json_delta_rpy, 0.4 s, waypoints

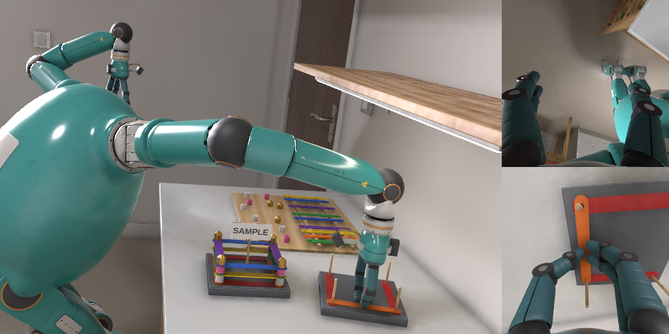R 358 -697 39, 0 0 -100, 65 76 0, 1, tips 0 -9 145, 12 9 146, -12 9 146. L 264 390 236, 0 -1 -100, 0 -100 1, 126, tips 0 75 145, 12 -74 147, -12 -74 147. Base. Camera -433 -1338 537, 58 78 -25, 82 -57 11

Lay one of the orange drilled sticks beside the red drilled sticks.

{"right": {"rotation": {"roll": 0.0, "pitch": 0.0, "yaw": -0.1}, "grip": 0.07, "thumb": {"thumb_x": 0.0, "thumb_y": -5.0, "thumb_z": 0.0}, "index": {"index_x": 0.0, "index_y": 3.4, "index_z": -0.1}, "middle": {"middle_x": 0.0, "middle_y": 3.0, "middle_z": 0.0}}, "left": {"position": {"x": 0.1, "y": 0.2, "z": 0.1}}}
